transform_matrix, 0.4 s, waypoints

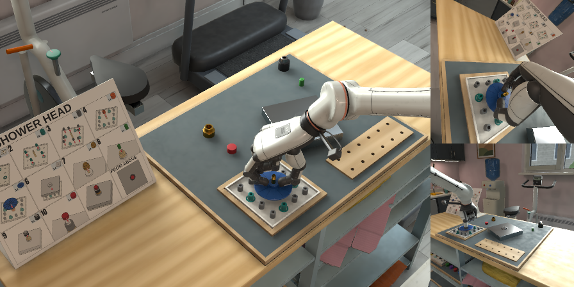R 535 164 904, 0 -1 -100, 71 70 -1, 9, tips 24 44 154, 25 86 156, 9 64 89, -14 61 79, -31 59 72. Base. Camera -119 938 2008, 54 -48 -69, -67 -75 0
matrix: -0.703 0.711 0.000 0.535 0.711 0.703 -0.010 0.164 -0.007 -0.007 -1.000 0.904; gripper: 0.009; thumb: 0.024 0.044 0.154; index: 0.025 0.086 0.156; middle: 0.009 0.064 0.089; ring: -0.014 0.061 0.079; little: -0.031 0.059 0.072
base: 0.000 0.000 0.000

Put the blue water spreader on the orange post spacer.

matrix: -0.703 0.711 0.002 0.534 0.711 0.703 -0.010 0.164 -0.008 -0.006 -1.000 0.902; gripper: 0.000; thumb: 0.024 0.047 0.153; index: 0.026 0.082 0.155; ring: -0.014 0.062 0.079; little: -0.030 0.059 0.073
